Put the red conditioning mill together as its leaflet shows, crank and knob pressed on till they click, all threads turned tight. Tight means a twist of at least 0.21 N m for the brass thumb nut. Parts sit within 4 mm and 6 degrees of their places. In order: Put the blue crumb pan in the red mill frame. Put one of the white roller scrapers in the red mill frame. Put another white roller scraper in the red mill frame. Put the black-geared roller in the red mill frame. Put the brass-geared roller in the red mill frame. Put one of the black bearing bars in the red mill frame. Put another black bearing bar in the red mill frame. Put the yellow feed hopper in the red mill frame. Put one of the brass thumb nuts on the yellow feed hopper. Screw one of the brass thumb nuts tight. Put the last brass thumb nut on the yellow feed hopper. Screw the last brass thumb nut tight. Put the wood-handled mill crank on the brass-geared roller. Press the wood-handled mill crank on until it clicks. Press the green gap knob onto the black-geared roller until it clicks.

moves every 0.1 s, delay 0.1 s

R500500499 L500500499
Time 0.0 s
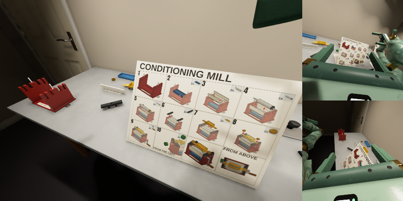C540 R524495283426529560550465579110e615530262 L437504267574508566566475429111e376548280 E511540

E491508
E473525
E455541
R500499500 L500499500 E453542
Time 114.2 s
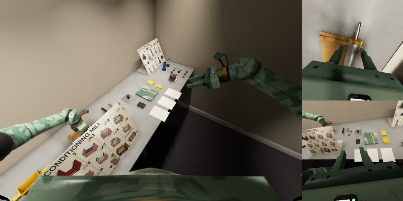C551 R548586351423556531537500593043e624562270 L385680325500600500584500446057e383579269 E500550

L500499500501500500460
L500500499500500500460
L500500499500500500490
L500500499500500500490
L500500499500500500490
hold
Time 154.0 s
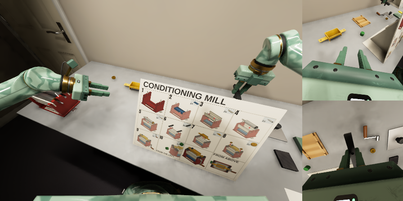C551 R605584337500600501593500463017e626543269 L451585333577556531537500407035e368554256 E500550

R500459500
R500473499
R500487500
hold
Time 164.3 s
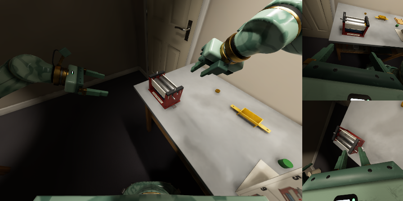C551 R546556333473576558592538494034e627529267 L451575333577556531537500407111e367552257 E500550

R515465483523474501500
R515466483523474501500
R515466482523474501500
R515466481523474501500
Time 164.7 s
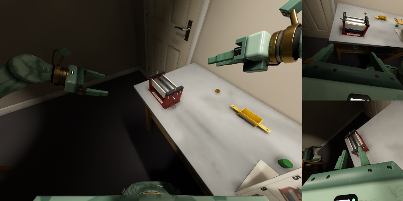C551 R552541326448554566586532540034e636534245 L451575333577556531537500407111e367552257 E500550

R515465481523474501500
R515465482522474502500
R514467482521476502500
R511473485517481502500
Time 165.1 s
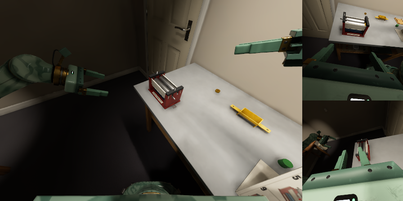C550 R559527318425533558564512576034e638537230 L451575333577556531537500407111e367552257 E500550

R507482490511486501500
R504490495506492501500
R501496498
hold
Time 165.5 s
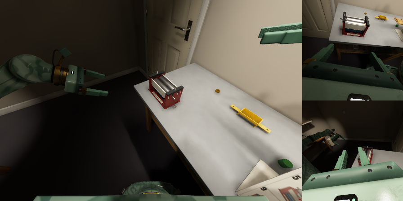C551 R562520314416524549551500586034e638537228 L451575333577556531537500407111e367552257 E500550

hold
R500500500500499500500
hold
hold
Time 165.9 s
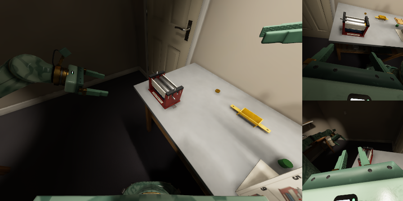C551 R562520314416524548550500587034e638537229 L451575333577556531537500407111e367552257 E500550

hold
hold
hold
R499500499
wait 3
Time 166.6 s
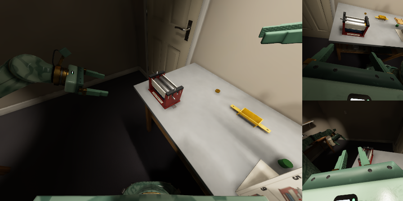C551 R562520314416524548550500587034e638537229 L451575333577556531537500407111e367552257 E500550

B499499498
B496495490
B491489479
B485483468
B480477458
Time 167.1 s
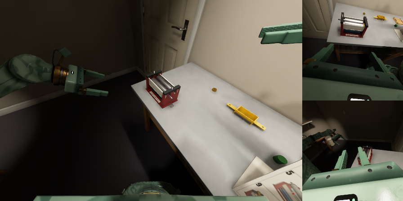C551 R562520314416524548550500587034e640537225 L452576333577556531537500407111e370551257 E500550

B476473448
B473469440
B470466434
B467463430
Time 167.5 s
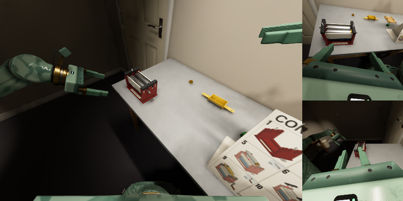C551 R562520314416524548550500587034e641537223 L452575333577556531537500407111e371552258 E500550

B465462427
B465462426
B466463427
B467464430
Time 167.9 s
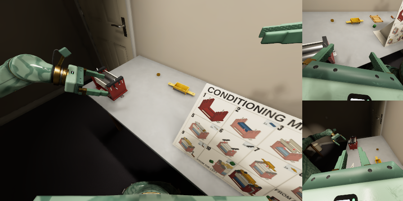C551 R562520314416524548550500587034e641537223 L451575333577556531537500407111e371552258 E500550

B469466435
R499499499 B473469442
B477473450
B481478459
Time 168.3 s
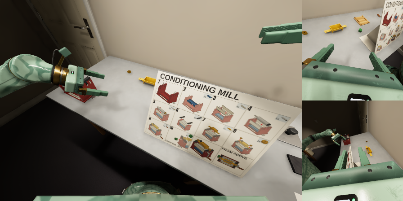C550 R561520314416524548550500587034e640537225 L451575333577556531537500407111e369552258 E500550

B486484469
B491490480
B496495491
hold
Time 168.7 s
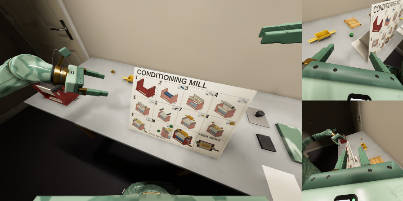C550 R561520314416524548550500587034e638537229 L451575333577556531537500407111e367552257 E500550

hold
hold
hold
R503502503 L502502505500497500500
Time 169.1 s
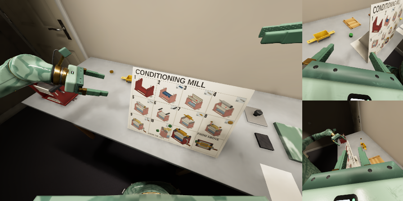C550 R561520314416524548550500587034e638537229 L451575333577556531537500407111e367552257 E500550

R506506509499500499500 L503505514500494500500
R511512518498500497500 L506509527500489500500
R515517526498500496500 L509513538500484500500
R519521532498500495500 L511516548500479500500
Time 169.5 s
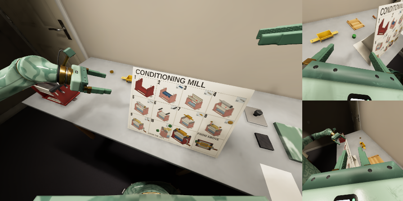C550 R565524319416527548550501587034e638537233 L453578341573556540548500412111e371555263 E500550

R521522534497500495500 L513519554500476501500
R520522532497501495500 L513519557500474501500
R518520529498501495500 L512519558500474500500
R513514521 L512520557500474500500
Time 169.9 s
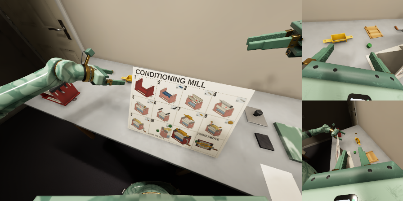C551 R573533333419535546550500587034e637537242 L459586364555557561574500433111e383561277 E500550

R508508513499500498500 L511521555500474501500
R504504505 L510522551500476501500
L509523544501480501500
L507523530501488501500
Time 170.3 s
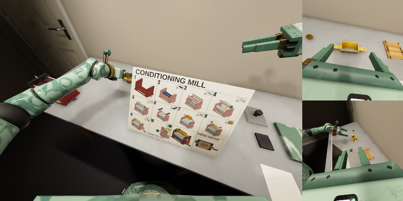C551 R576537338419537546549500587034e636537245 L464595387531558575593499462111e402568290 E500550

L504520516
L501512506
L500504501500499500500
R500499500
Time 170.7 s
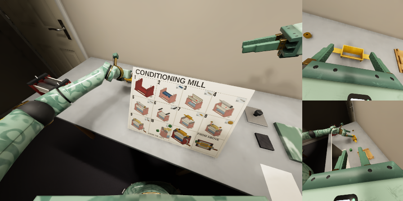C551 R576537338419537546550500587034e636537245 L465602393525557578595500469111e408570292 E500550

hold
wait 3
R500499499
R501499498
hold
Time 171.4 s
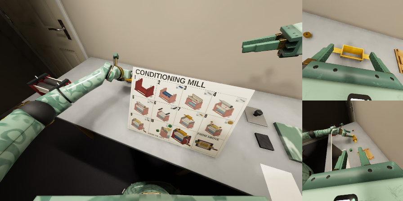C551 R576536338419537546550500587034e636537245 L465602393525558578595500469111e408571292 E500550

hold
hold
L501503501
L503507503
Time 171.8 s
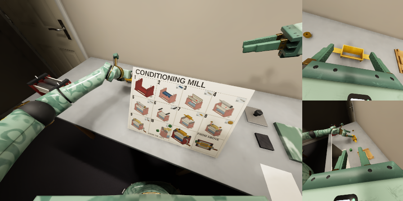C551 R576536338419537546550500587034e636537245 L466603394525557578595500469111e408571292 E500550

L505514506500501500500
L507519508
L507521508501501500500
L506520508
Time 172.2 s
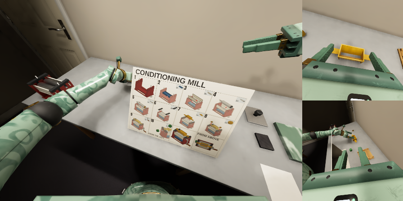C551 R576536338420537546550500587034e636537245 L468610397526557578595500468111e414574293 E500550

L504516507
L503513506
L501509504
L500506502
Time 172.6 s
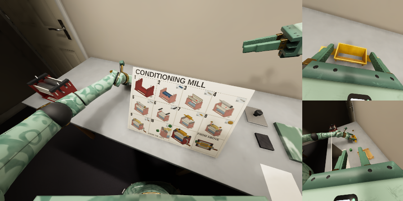C551 R576536338420537546550500587034e636537245 L470616400526557578595500468111e419575294 E500550

L500502501
hold
hold
L500499499500500500460
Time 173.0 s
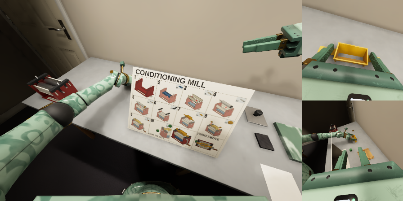C551 R576536338419537546550500587034e636537245 L470617400526557578595500468111e420576294 E500550

L500499499500500500460
L499500499500500500460
L500500500500500500490
L500500500500500500490
L500500500500500500490
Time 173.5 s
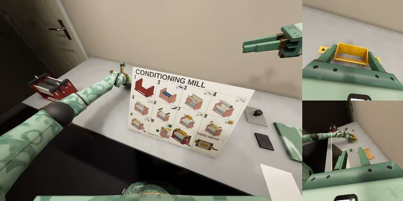C551 R576536338419537546550500587034e636537245 L470617400526557578595500468092e420576295 E500550

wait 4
L500494499
L499488499
L497478499
L491472496
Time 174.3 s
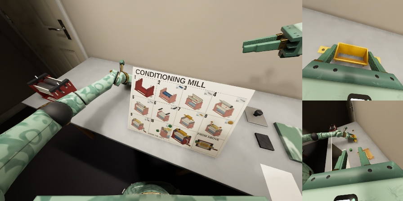C551 R576536338419537546550500587034e636537245 L469612400526557578595500468092e418574295 E500550

L477470490e468485495
L462473483
L451476479
L447477477
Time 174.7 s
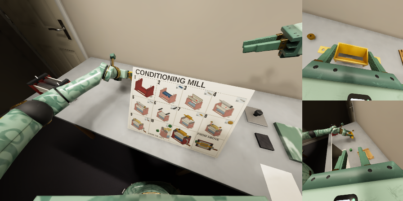C551 R576536338419537546550500587034e636537245 L455601394526557578595500468092e401569290 E500550

L446478476
L445477476
L445478476
L445478476
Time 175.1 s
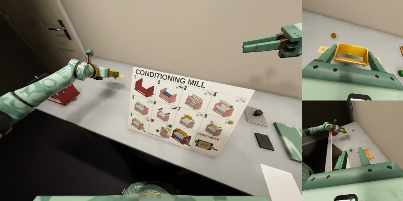C551 R576536338419537546550500587034e636537245 L432592384526557578595500468092e383562277 E500550

L445478476
L444477476
L444477476
L445478476
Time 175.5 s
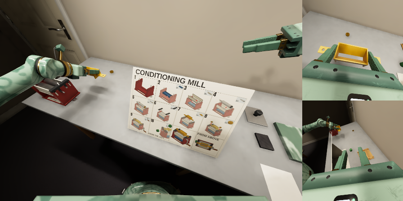C551 R576536338419537546550500587034e636537245 L409583374526557578595500468092e371555263 E500550

L444479476
L443481476
L443485476
L443490475
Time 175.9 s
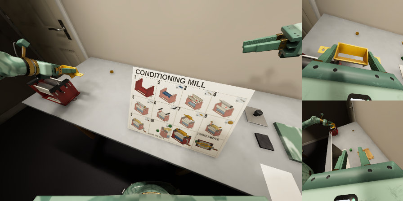C551 R576536338419537546550500587034e636537245 L386576365527557578595500467092e364548249 E500550

L443495475
L443498475
L444503476
L448508477
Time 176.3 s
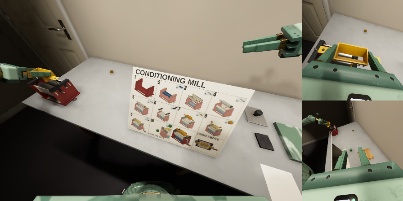C551 R576536338419537546550500587034e636537245 L362575354527557578594500467092e362543241 E500550

L465515484
L484518493
L496513498
hold
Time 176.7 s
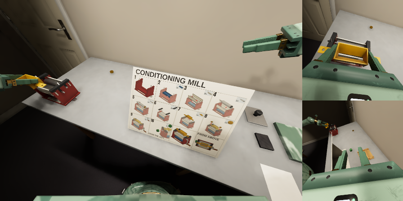C551 R576536338419537546550500587034e636537245 L353581350527557578594499467092e362544239 E500550

hold
hold
hold
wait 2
L501499500500501500500
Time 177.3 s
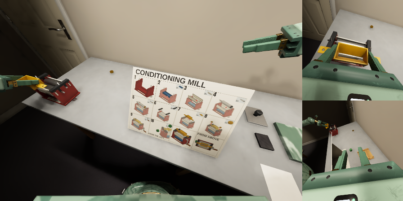C551 R576536338419537546550500587034e636537245 L353582350527557578594500467092e362544239 E500550

hold
hold
L500499500
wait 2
L501500501
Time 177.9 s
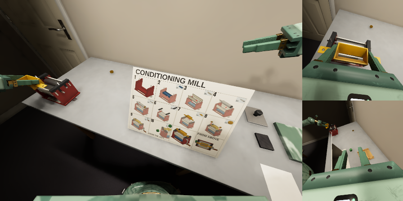C551 R576536338419537546550500587034e636537245 L353581351528557577594500466092e362544240 E500550

L501501504
L502502508
L504503512
L504503516
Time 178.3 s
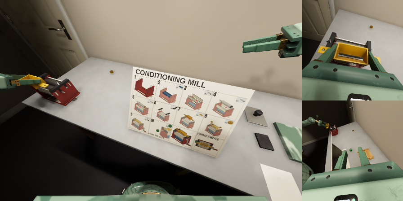C551 R576536338419537546550500587034e636537245 L354582354528557577594500466092e363546243 E500550

L505504517501501500500
L505504518
L504504517e506506517
L504504516e506504516
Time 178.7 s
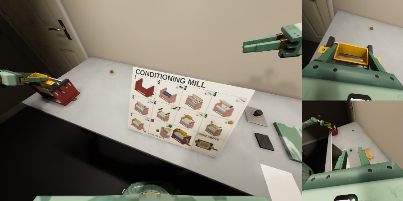C551 R576536338420537546550500587034e636537245 L356584361529557577594500465092e365550251 E500550

L503504513e505503515
L502504508
L501504503
L500505500
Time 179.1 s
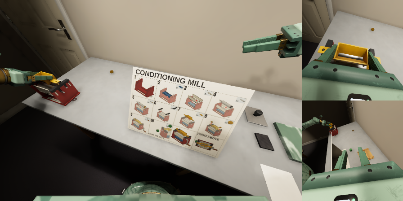C551 R576536338419537546550500587034e636537245 L357587365529557577594500465092e367551255 E500550

L500506500501501500500
L500508500500501500500
L500508500
L500507499
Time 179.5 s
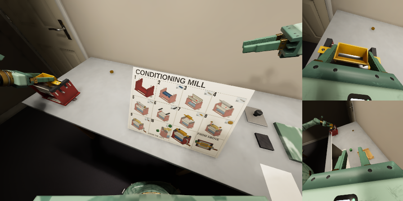C551 R576536338419537546550500587034e636537245 L357590366529556577593500464092e367553256 E500550

L500504499
hold
hold
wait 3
L500501500500500500519
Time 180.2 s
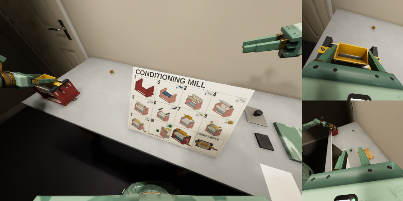C551 R576536338419537546550500587034e636537245 L357591366529556577593500464092e367553256 E500550

hold
hold
L500500499
R502502499500500498516 L500497498
R507506498498499495500 L499492496
